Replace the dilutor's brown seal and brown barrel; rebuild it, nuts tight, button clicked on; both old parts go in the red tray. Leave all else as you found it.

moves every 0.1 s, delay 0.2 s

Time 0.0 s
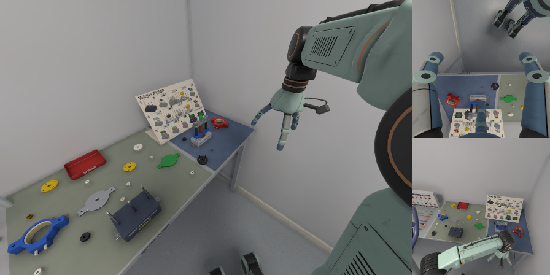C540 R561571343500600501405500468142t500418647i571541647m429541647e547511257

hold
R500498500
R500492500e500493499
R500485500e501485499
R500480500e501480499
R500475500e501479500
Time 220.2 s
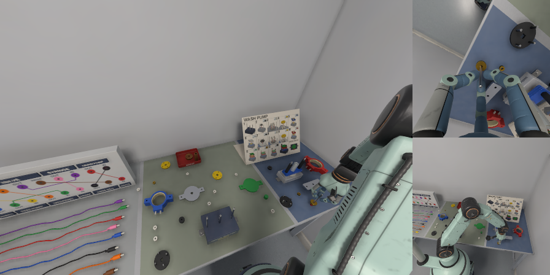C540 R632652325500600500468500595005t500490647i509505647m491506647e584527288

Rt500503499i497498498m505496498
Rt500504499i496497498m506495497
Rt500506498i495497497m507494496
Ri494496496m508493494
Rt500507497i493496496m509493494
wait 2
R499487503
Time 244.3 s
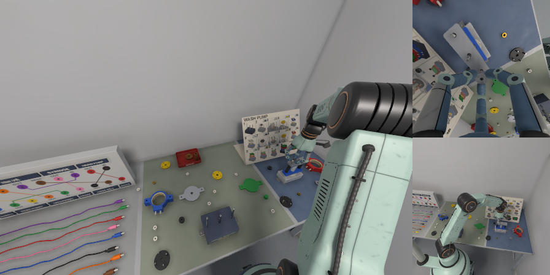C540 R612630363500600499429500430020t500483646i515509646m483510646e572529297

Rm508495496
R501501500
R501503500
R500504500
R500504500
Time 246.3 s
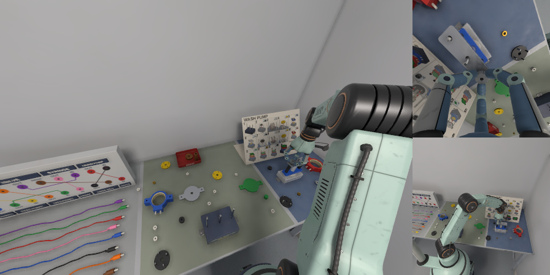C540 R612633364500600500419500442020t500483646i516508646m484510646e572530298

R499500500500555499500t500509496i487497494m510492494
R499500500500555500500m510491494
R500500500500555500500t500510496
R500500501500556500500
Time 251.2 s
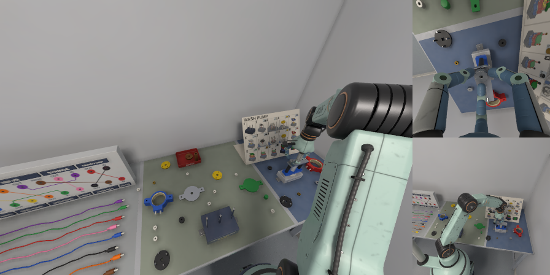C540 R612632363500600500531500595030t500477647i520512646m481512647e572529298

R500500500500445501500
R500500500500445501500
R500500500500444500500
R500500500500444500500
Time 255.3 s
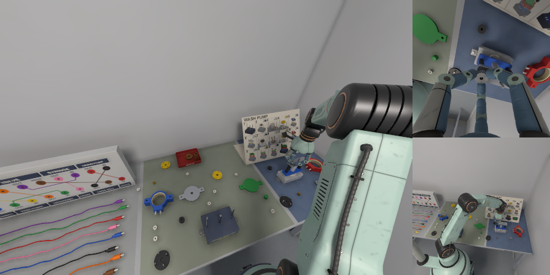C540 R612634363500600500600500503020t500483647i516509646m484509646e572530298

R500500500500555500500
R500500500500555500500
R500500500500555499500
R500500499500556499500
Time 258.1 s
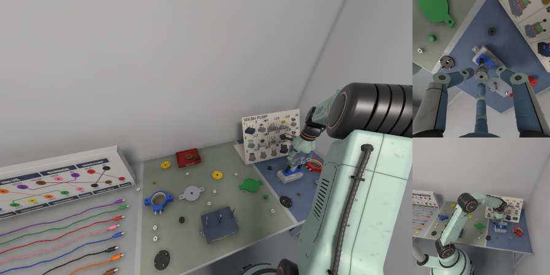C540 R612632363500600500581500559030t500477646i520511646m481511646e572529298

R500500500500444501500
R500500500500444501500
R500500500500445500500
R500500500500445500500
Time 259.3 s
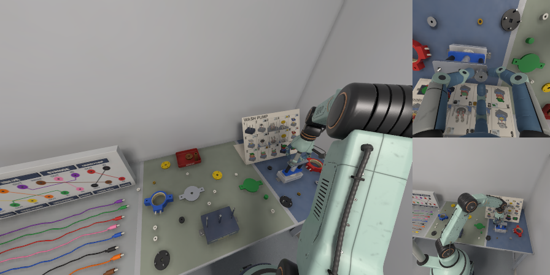C540 R612632363500600499400500501030t500477646i520511647m481511646e572529298

R500503500501447501500
R500502500500468500500
R500500500500489500500
R500500500500498500500
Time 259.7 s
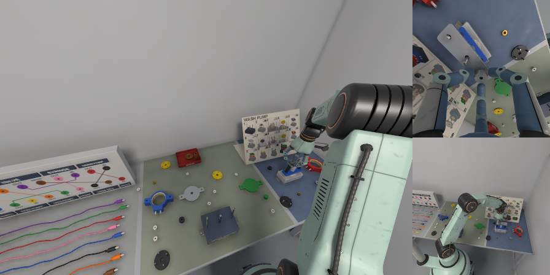C540 R612634363500600500430500429030t500477646i520511647m481511646e572530298

R500500500
Rt500504500i496498500m504497500
R500500500500501500500
Rt500504500i496498500
R500500500500503500500t500504500i496498500m505498500
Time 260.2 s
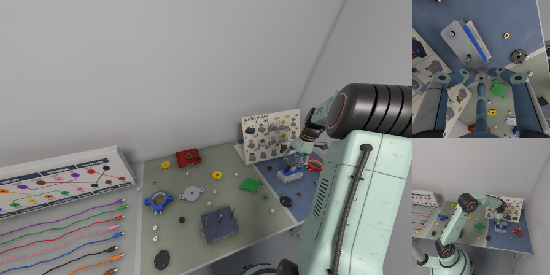C540 R612634363500600500431500428027t500478646i519511647m482510647e572530298

R500500500500509500500t500504500i499500500m501500500
R500500500500526500500t500502499i496498498m504498498
R500500500500545500500t500505497i491495495m508494495
R500500499500553499500t500508496i486493493m513491493
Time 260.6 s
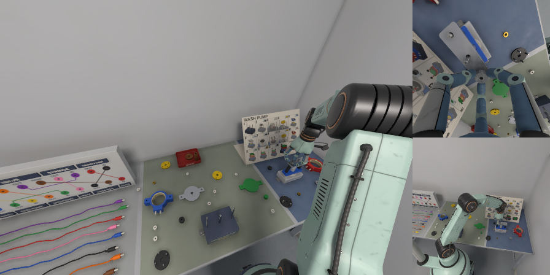C540 R612634363500600500426500432022t500481647i517510647m484510647e572530298

R500500500500556499500t500509496
R500500500500555500500
R500499500500555500500m511492494
R500499500499555500500
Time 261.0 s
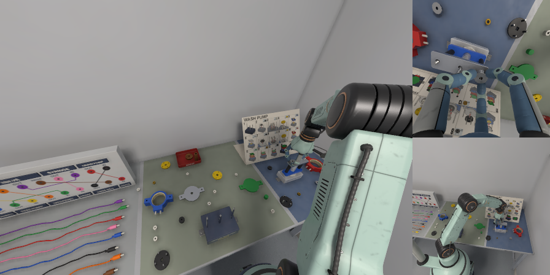C540 R612634363500600500400500500020t500482646i516509646m485509646e572530298

R500500499499556500500
R500500499500555500500
R500499499500555499500
R500499499500555499500
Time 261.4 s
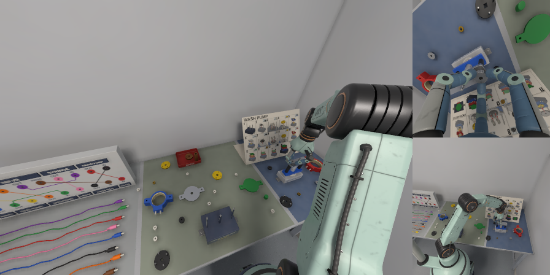C540 R612634363500600500432500574020t500482646i516509646m485509646e572530298

R500500499500555500500
R500500499500555500500
R500499499500556500500
R500499500500556500500i488494494m510491493
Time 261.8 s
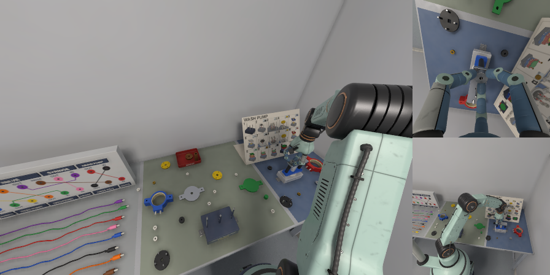C540 R612634363500600500518500598020t500482646i516509646m485509646e572530298

R500500500500555500500
R499500499500556499500
R499499499500556499500
R500499500500556500500
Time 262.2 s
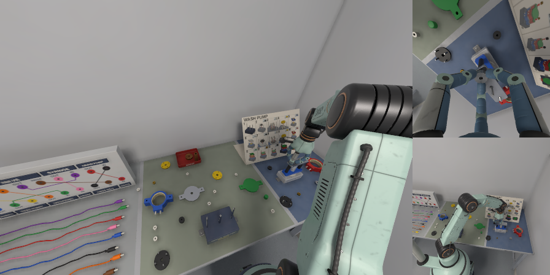C540 R612634363500600500585500553020t500482646i516509646m485509646e572530298

R500499500500555500500
R499499500500556500500
R499499500500555499500
R500499500500556499500
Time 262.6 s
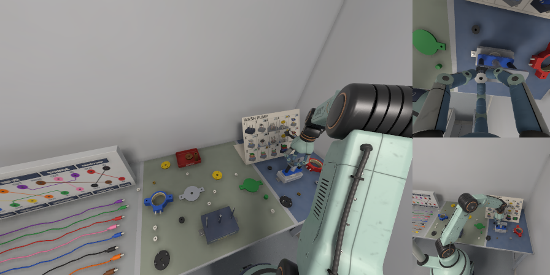C540 R612634363500600500598500482020t500482646i516509646m485509646e572530298

R500499500500555500500
R500500500500555500500
R500500500500555500500
R499499500500556499500
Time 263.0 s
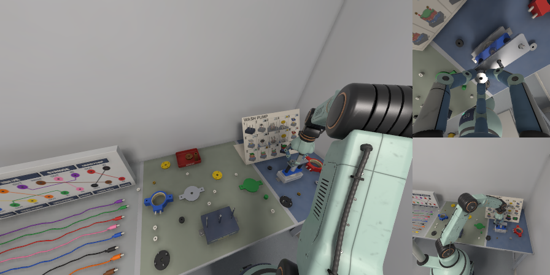C540 R612634363500600500545500411020t500482646i516509646m485509646e572530298

R500499500499552499500
R500499500500532500500
R500499500500512500500
Rm510490494
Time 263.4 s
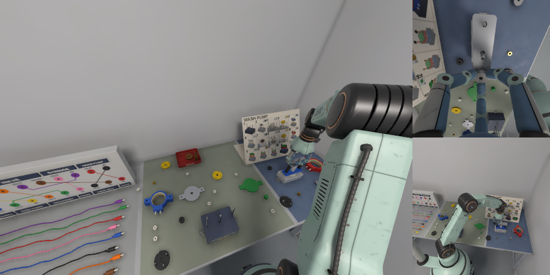C540 R612634363500600500470500405020t500482646i516509646m485509646e572530298

hold
hold
hold
hold
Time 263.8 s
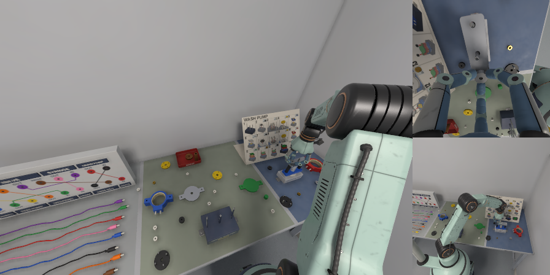C540 R612634363500600500466500406020t500482646i516509646m484508646e572530298

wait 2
Rt500504498i495497497m506496497
R500498500500496500500t500501500i499500500m501500500
R500497500500476500500t500498500i502501500m498501500
R500496500500455501500t500497500i503501500m497501500
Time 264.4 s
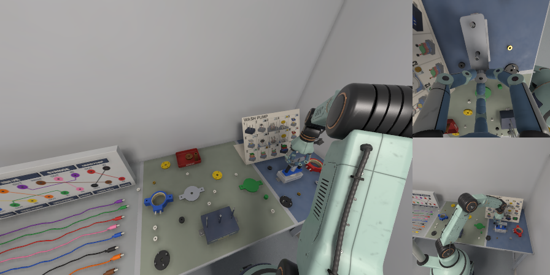C540 R612634363500600500468500405021t500481646i516510646m484509646e572530298

R499497500500446501500
R500498500500445500500i502501500
R500499500500444500500t500499500m499501500
R500499500500444501500t500499500i501501500m499502500
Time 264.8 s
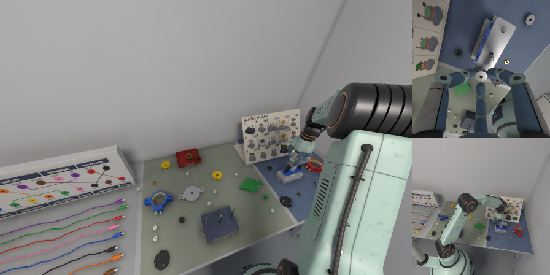C540 R612633363500600500530500405027t500479646i518510646m481509646e572529298

R500500500500444501500
R500500500500445501500
R500500500500444500500
R500500500500445500500
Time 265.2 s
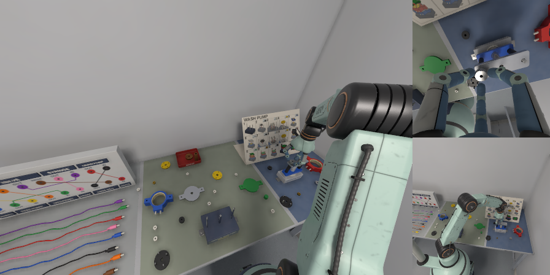C540 R612632363500600500595500469029t500478646i519511646m480511647e572529298

R500500500500444501500
R500500500500444501500
R500500500500444501500
R500500500500444500500
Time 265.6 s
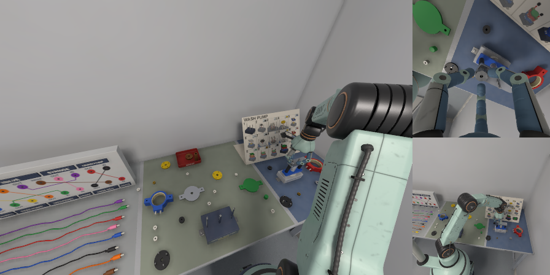C540 R612632363500600500587500549030t500478646i519511646m480511647e572529298

R500500500500444500500
R500500500500444501500
R500500500500445501500
R500500500500445500500
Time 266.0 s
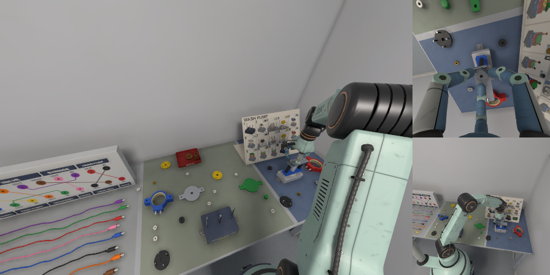C540 R612632363500600500531500595030t500478646i519511646m480511647e572529298

R500500500500445500500
R500500500500444501500
R500500500500444501500
R500500500500445500500
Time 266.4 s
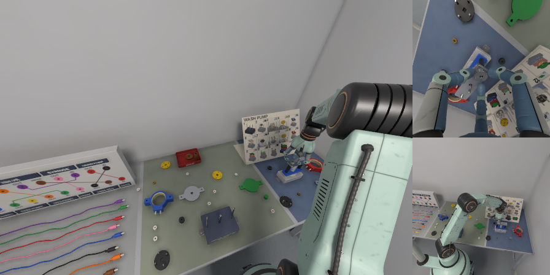C540 R612632363500600500450500587030t500478646i520511646m480511647e572529298

R500500500500444500500
R500500500500445500500
R500501500500445501500
R500502500500444501500
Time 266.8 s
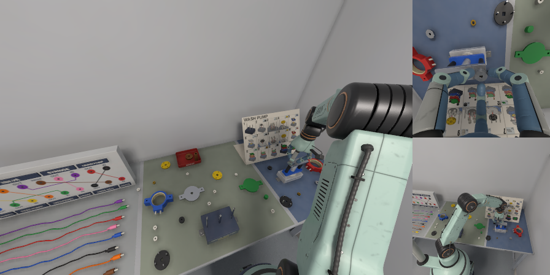C540 R612632363500600500401500511030t500478646i520511646m480511647e572529298

R500503500500444500500
R500503500501449500500
R500502500500467500500
hold
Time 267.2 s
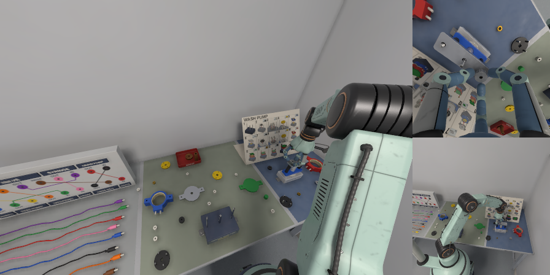C540 R612633363500600500418500443030t500478646i519511646m480511647e572530298

R500500500500498500500
hold
hold
hold
hold
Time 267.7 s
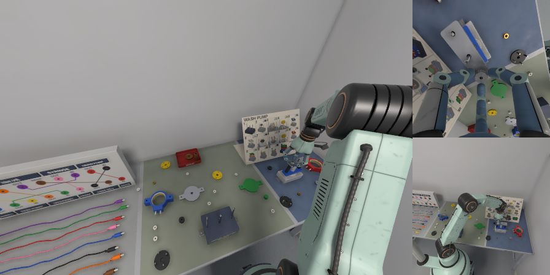C540 R612634363500600500431500428030t500478646i519511646m480511647e572530298

hold
R500501500
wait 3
R500500500500501500500t500504500i496498500m504498500
hold
R500500500500503500500t500504500i496498500m504498500
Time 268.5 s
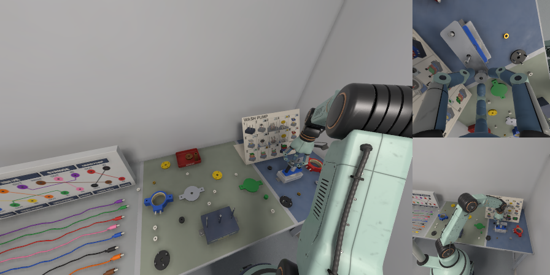C540 R612634363500600500431500428029t500478646i519511646m480511647e572530298

R500500500500508500500t500499500i496498500m504497500
R500500500500526500500t500501500i500499500m501499500
R500500500500545500500t500504498i495497497m505497497
R500500500500554500500t500509497i490495495m509494495
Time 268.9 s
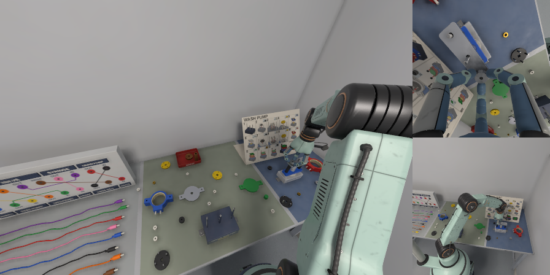C540 R612634363500600500423500436023t500480647i516509647m484510647e572530298

R500500500500555499500t500510496i487494493m512492493
R500500500500556499500
R500500500500555500500
R500499501500555500500
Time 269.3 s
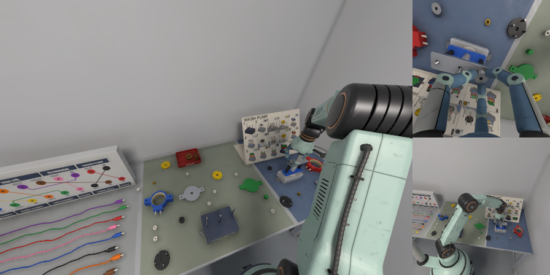C540 R612634363500600500400500510020t500482646i516507646m485510646e572530298

R500499501500556500500i488496495
R500499500500556499500
R500499500500555499500
R500500500500555500500
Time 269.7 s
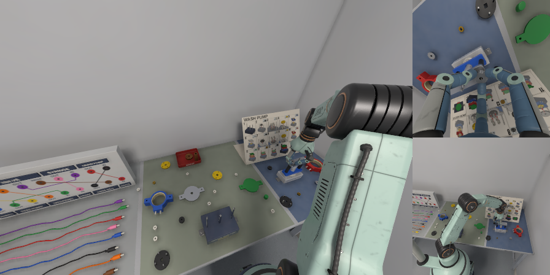C540 R612634363500600500440500580020t500482646i516507646m485510646e572530298

R500500500500556500500
R501499500500555500500
R500499500500555500500
R500500500500556499500
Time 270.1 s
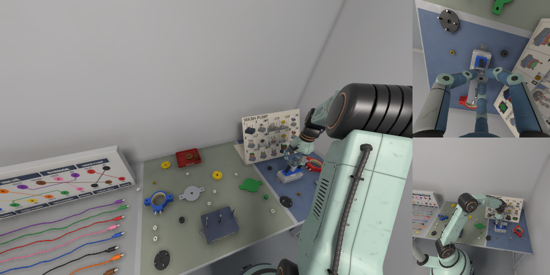C540 R612634363500600500518500598020t500482646i516507646m485510646e572530298

R500500500500556499500
R500499499500556500500
R500499499500555500500
R500500499500555500500
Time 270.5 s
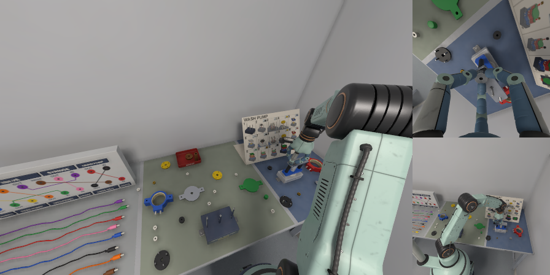C540 R612634363500600500585500552020t500483646i516507646m485510646e572530298

R500500499500555499500i487496494
R500499499499555499500
R500499499500556500500
R500500499500555500500
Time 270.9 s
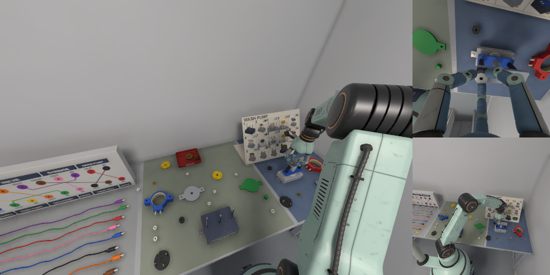C540 R612634363500600500596500473020t500483646i516507646m485510646e572530298

R500500499500556500500
R499500499500555499500
R499499499499555499500
R499499500499555500500
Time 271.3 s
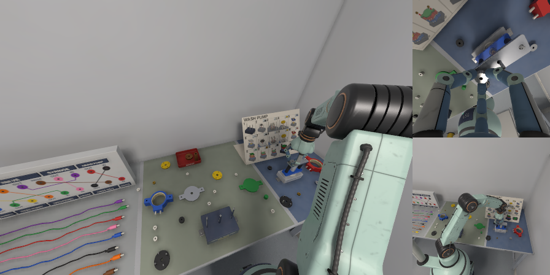C540 R612634363500600500544500410020t500483646i516507646m485510646e572530298

R499500500500552500500i487497494
R499499499500533500500
R499499500500512500500
hold
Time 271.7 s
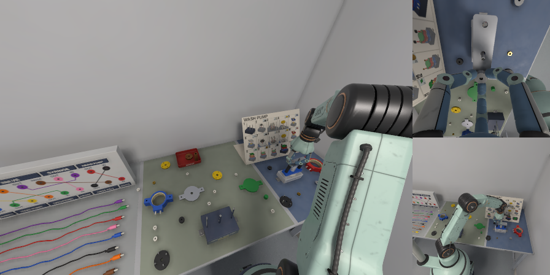C540 R612634363500600500477500403020t500483646i516508646m485510646e572530298

hold
Rt500506497i490498496m508494496
R499499500500495500500t500502499i497499499m503498499
R499498500500476500500t500499500i501501500m499501500
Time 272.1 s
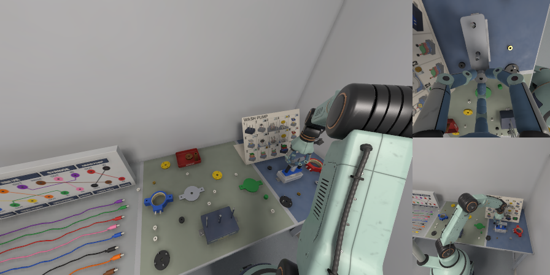C540 R612634363500600500466500406020t500482646i516508646m485510646e572530298

R499497500500455500500t500497500i503502500m497502500
R499497500500446500500t500497500
R500497500500445501500
R500499500500445501500
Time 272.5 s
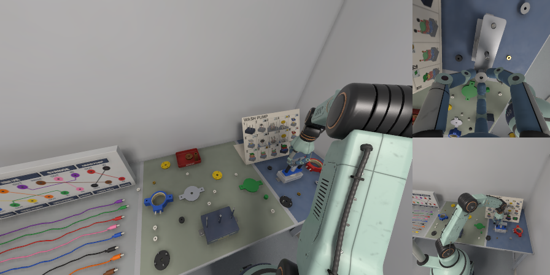C540 R612633363500600500520500402026t500479646i518509646m482511646e572529298

R500500500500444500500t500499500i501501500m499500500
R500500500500445500500t500499500m499500500
R500500500500445501500i501501500
R500501500500444501500m499500500
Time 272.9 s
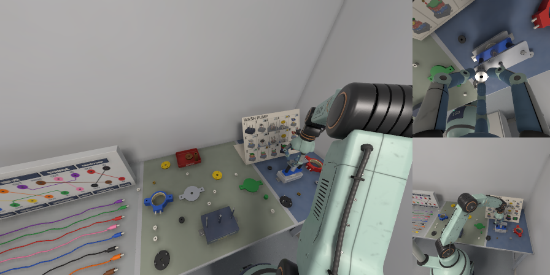C540 R612633363500600500586500448028t500478646i519510646m481512647e572529298

R500501500500444501500
R500501500500444500500i500501500
R500502500500445500500
R500503500500445501500
